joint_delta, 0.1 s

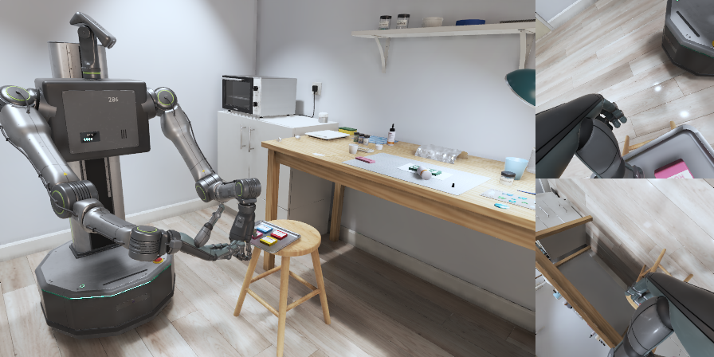R joints 54 -3 38 81 -69 82, 783 144 674, -4 92 38, 21 38 -90, 114, tips 18 -13 147, 25 124 148, 5 125 149, -15 125 145, -33 123 122. L joints 28 16 87 21 -111 -67, 599 353 467, -12 53 -84, -20 81 55, 84, tips 18 -4 148, 25 -106 149, 5 -105 149, -15 -105 145, -33 -106 130. Torso joints 445. Camera 1541 -385 1135, -71 63 -31, 65 76 4

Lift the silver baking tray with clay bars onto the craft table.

R500500500500500499500t500500500r500500500 L509457478347474453494t500498500i500504500m500505500r500505500l500504501
